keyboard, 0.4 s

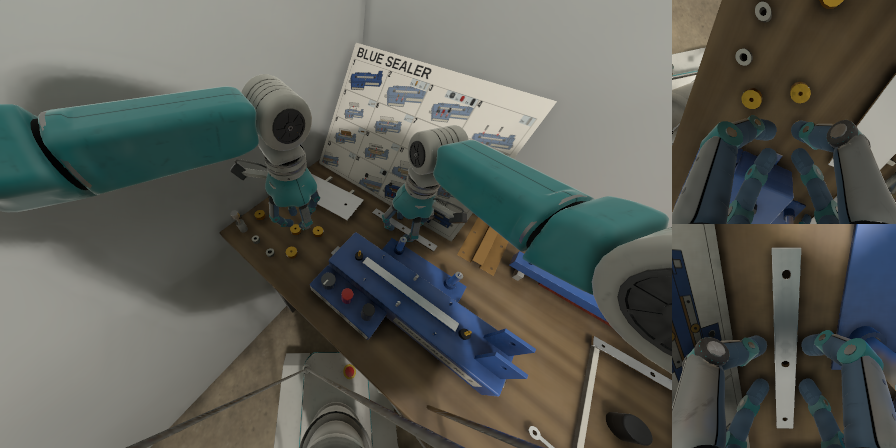R 161 440 303, 0 100 0, -100 0 -8, 43, tips 0 -28 123, 29 0 123, 0 28 123, -28 0 123. L -77 362 269, -2 100 0, -57 -1 82, 22, tips 0 18 123, 18 0 123, 0 -18 123, -19 0 123. Base. Head 0 55. Camera 453, 0 82 57, 100 0 0

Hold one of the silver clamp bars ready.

R> x8 thumb 0 6 0 index -5 0 0 middle 0 -5 0 ring 5 0 0
